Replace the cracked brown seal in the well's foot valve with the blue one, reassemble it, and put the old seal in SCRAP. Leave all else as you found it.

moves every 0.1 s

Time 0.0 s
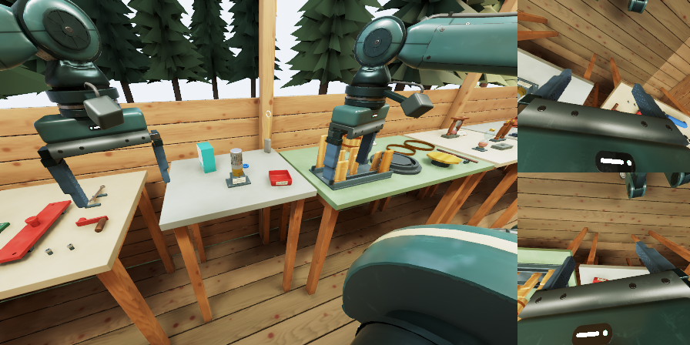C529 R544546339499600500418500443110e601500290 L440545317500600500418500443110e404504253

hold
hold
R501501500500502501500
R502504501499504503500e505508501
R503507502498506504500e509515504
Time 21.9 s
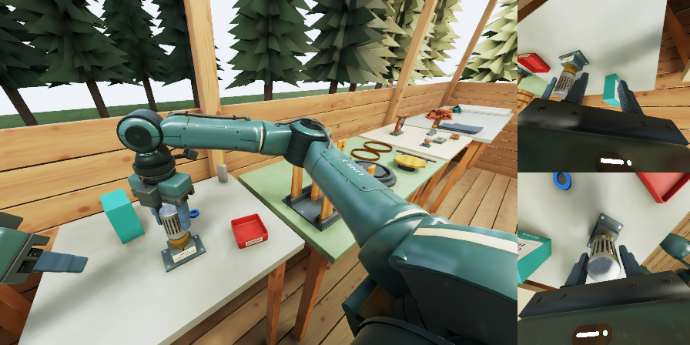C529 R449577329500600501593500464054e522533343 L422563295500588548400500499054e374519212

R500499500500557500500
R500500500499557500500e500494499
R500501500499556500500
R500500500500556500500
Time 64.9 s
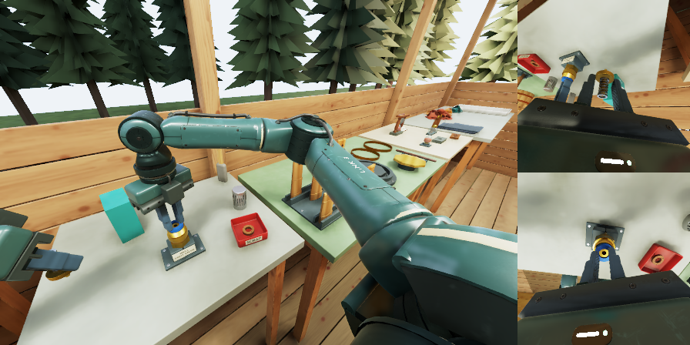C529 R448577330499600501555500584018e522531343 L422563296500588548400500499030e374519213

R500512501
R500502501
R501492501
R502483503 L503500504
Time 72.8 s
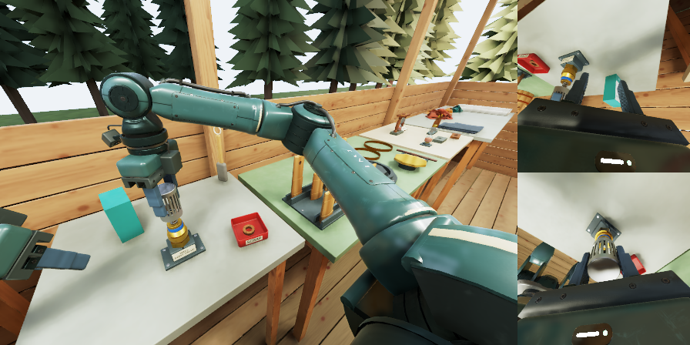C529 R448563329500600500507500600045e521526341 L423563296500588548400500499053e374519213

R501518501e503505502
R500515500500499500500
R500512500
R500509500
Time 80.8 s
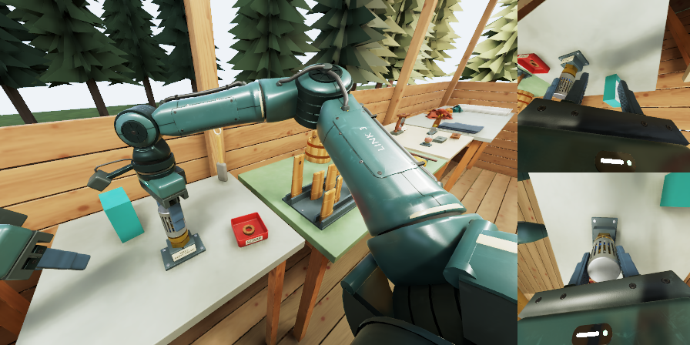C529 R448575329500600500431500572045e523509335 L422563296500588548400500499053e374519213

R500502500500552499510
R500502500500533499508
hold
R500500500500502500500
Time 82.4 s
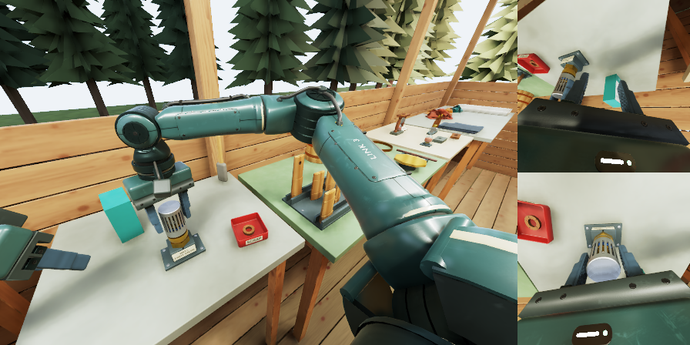C529 R449575329500600500438500421053e523518339 L422563296500588548400500499053e374519212

R500500500500444500500
R500500500500444500500e500508503
R500500500500443500500
R500500500500444500500e501506502
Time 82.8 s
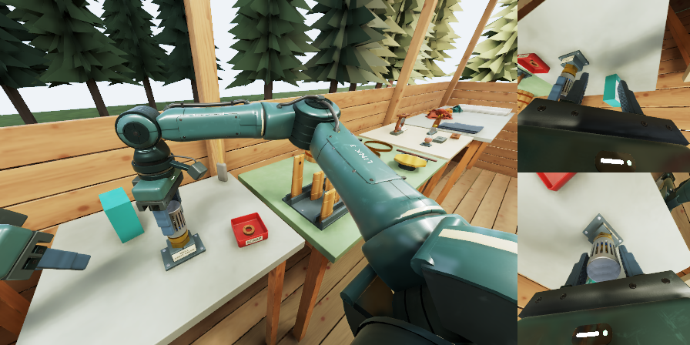C529 R449576329500600500506500400053e523522340 L422563296500588548400500499053e374519213

R500501500500444500500
R500500500500443500500e498505501
R500500500500444500500
R500500500500444500500
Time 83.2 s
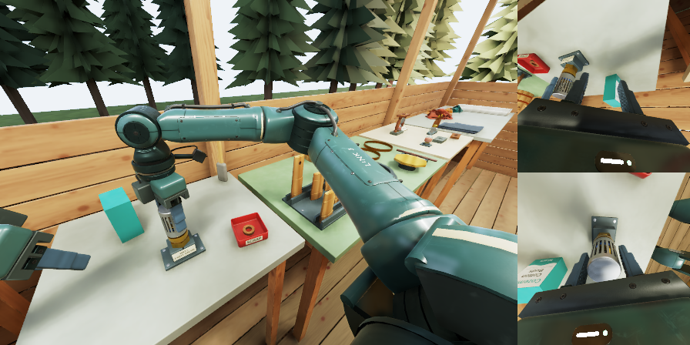C529 R449576329500600500578500438053e523524341 L422563296500588548400500499053e374519213

R500500500500444500500e499505501
R500500500500443500500
R500500500500443501500
R500500500500444501500e499505501
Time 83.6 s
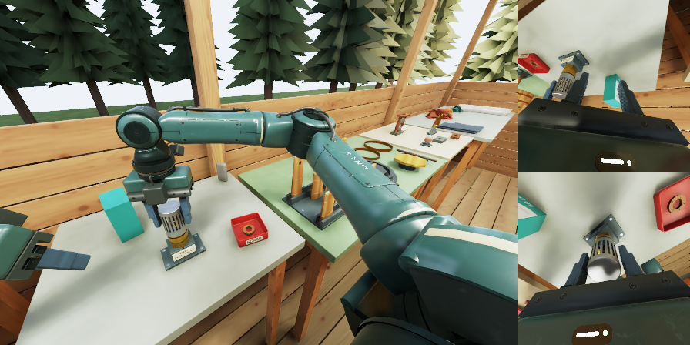C529 R449576329500600500596500526053e523527342 L423563296500588548400500499053e374519212

R500500500500444500500
R500500500500443500500
R500500501500443500500e499505501
R500500501500444500500
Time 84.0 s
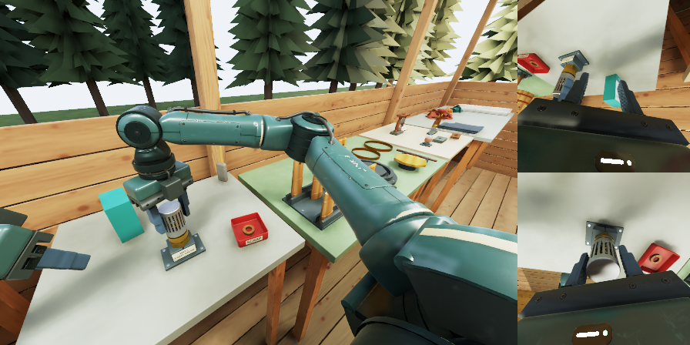C529 R449576329500600500545500589053e522530342 L422563296500588548400500499053e374519212

R500500500500448500483
R500501499500466500500
hold
R500500501500498500500
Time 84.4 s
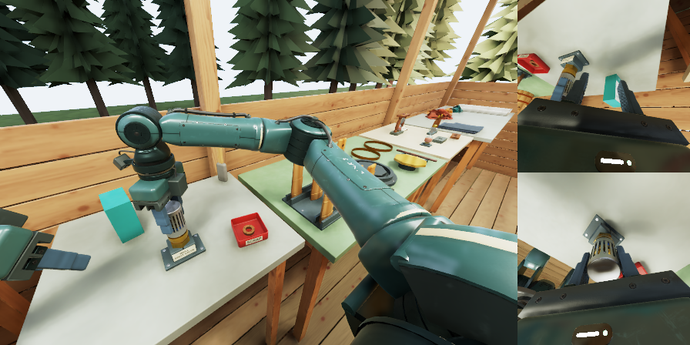C529 R449576329500600500507500600045e522532342 L423563296500588548400500499053e374519213

hold
hold
R500500501500524500500e501494499
R500500501500547500500
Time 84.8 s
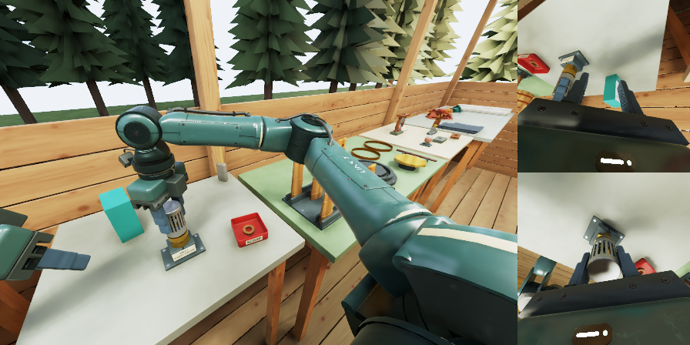C529 R449576329500600500529500596045e522530342 L422563296500588548400500499053e374519213

R500500500500556500500
R500500500500556500500e501493499
R500500500500557500500
R500500500500557500500
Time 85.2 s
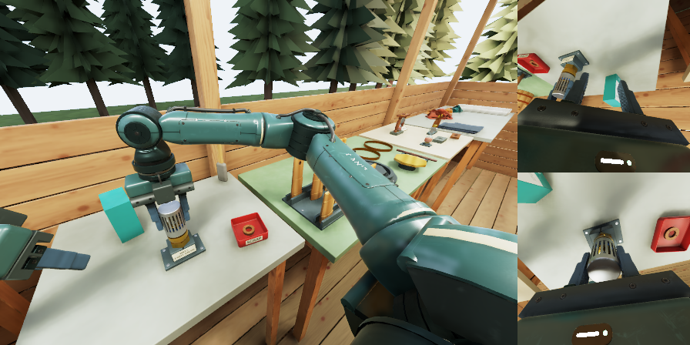C529 R449576329500600500590500543045e523528342 L422563296500588548400500499053e374519213

R500500500500556500500e500495499
R500500500500556500500
R500500500500557499500e500492498
R500500500500557499500
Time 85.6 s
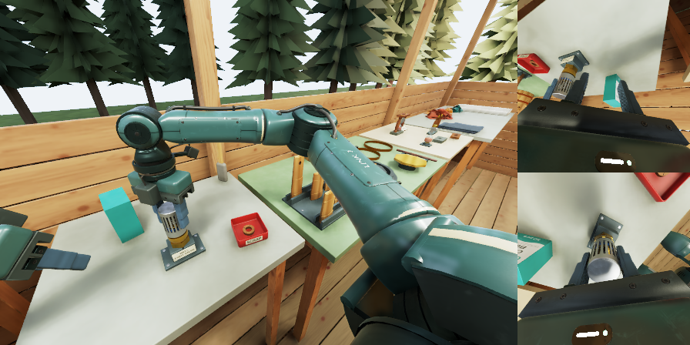C529 R449576329500600500592500461045e523526341 L422563296500588548400500499053e374519213

R500500500500556499500
R500500500499556499500e500493498
R499500500499557500500
R499500500499557500500
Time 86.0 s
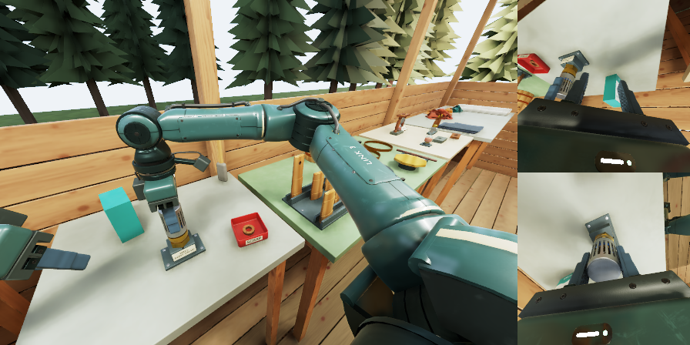C529 R449576329500600501533501406045e523523341 L422563296500588548400500499053e374519213

R499500500499556500500e498491497
R499500500499556500500
R499501500499557500500
R499501500499557500500e499492497
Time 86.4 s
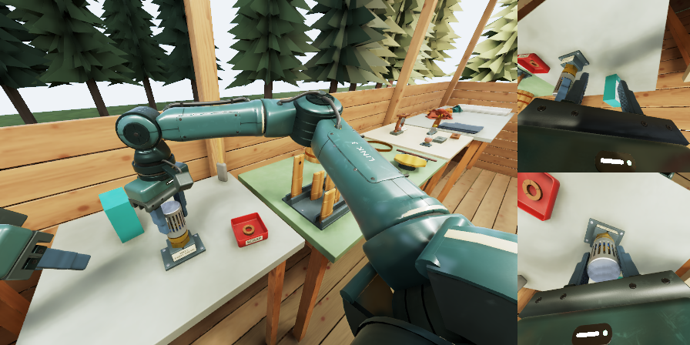C529 R449576329500600501452501412045e523520340 L422563296500588548400500499053e374519213

R499501500499557500500
R499501500499556500500
R499501500499557500500e500490496
R499501500499557500500
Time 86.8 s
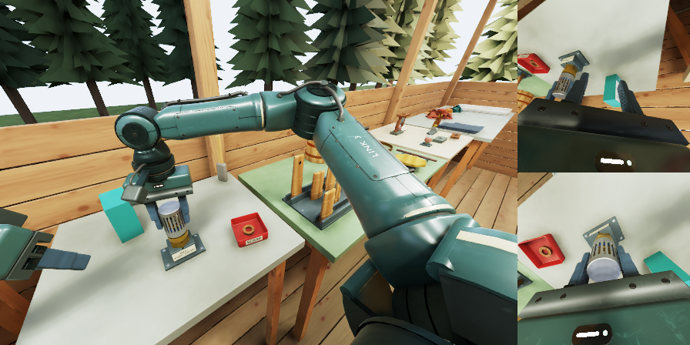C529 R449576329500600501403500476045e523515338 L422563296500588548400500499053e374519213

R499501500499557500500
R500501500499556500500
R500501500499556500500e499489495
R500501500499557500500
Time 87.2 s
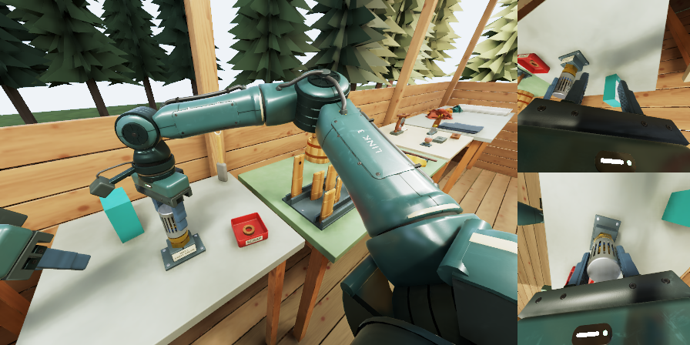C529 R449576329500600501417500556045e523511336 L422563296500588548400500499053e374519213

R500501499499557500500
R500501499500552500510e499490494
R500501499499533500508
R500501499499512500500
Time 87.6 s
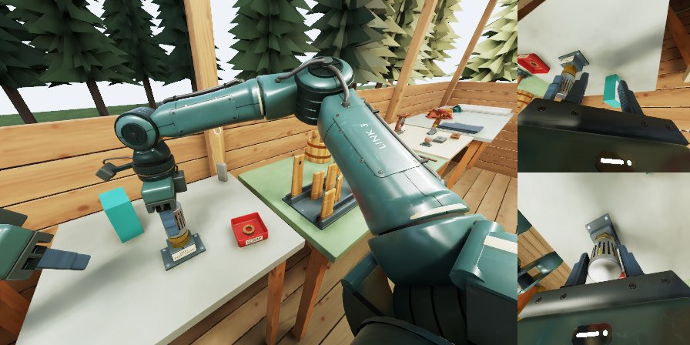C529 R449576329500600500464500593053e523507334 L423563296500588548400500499053e374519213

hold
R500500501500496500500
R500500500500477500500
R500500500500456500500e501507504
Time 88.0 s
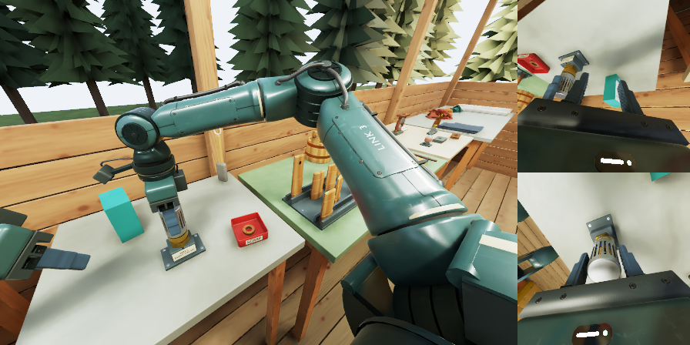C529 R449576329500600500445500583053e523508335 L422563296500588548400500499053e374519212

R500500500500445500500
R500499501500443501500
R500500501500444501500e502511506
R500500500500444500500
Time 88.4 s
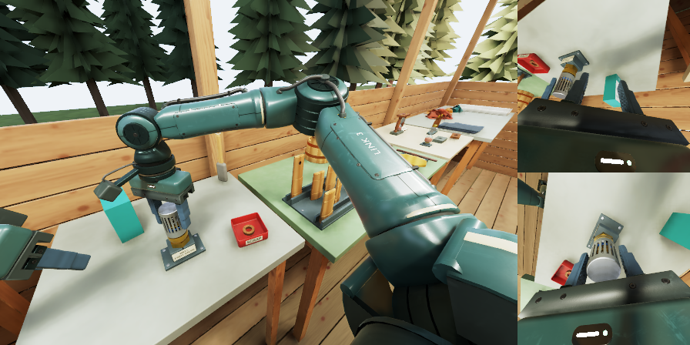C529 R449576329500600500401500515053e523513337 L422563296500588548400500499053e374519212

R500500499500443500500
R500500500500444500500e501509504
R500500501500444501500
R500500500500444500500e500506502
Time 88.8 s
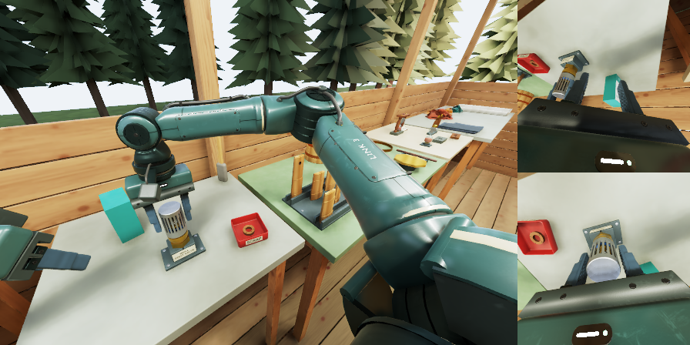C529 R449576329500600500417500445053e523518339 L422563296500588548400500499053e374519213

R500500500500443500500
R500500500500443500500
R500500501500443500500e500509503
R500500500500444500500
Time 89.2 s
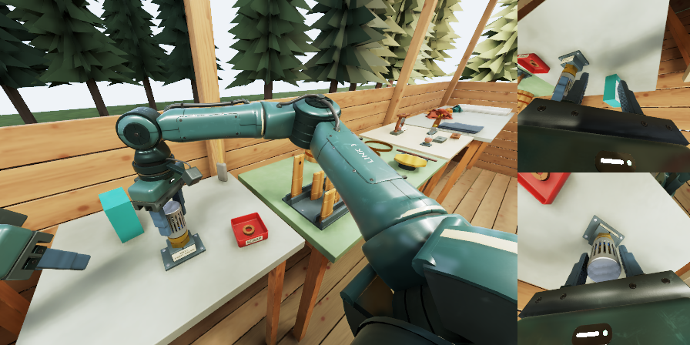C529 R449576329500600500496500400053e523521340 L422563296500588548400500499053e374519212

R500500500500444500500e500506502
R500500500500444500500
R500500500500443500500
R500500500500444500500e500505501
